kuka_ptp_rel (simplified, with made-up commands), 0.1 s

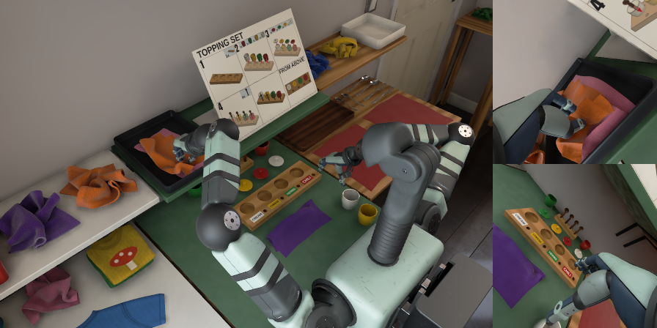R joints 158 75 42 140 73 8 -29, 400 -303 180, 0 0 -100, 100 -1 0, 81, tips 13 -11 103, 18 87 105, 3 90 106, -10 91 103. L joints 136 18 71 71 71 -6 -37, 615 115 384, 16 0 -99, -99 2 -16, 0, tips 11 -33 104, 19 -43 105, 3 -44 105, -11 -43 102. Torso joints 669. Base. Camera -126 573 1165, 54 -49 -69, -68 -73 -1

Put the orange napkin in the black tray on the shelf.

R: GRIP(80.3)
L: PTP_REL {A1 -0.12, A2 -0.20, A3 -0.10, A4 -0.72, A5 -0.03, A6 -0.43, A7 -0.32}
L: GRIP(5.3)
L: SET_thumb({thumb_x 0.2, thumb_y 1.4, thumb_z 0.4})
L: SET_index({index_x -0.6, index_y -2.1, index_z 0.2})
L: SET_middle({middle_x 0.1, middle_y -1.8, middle_z 0.4})
L: SET_ring({ring_x 0.0, ring_y -1.4, ring_z -0.1})
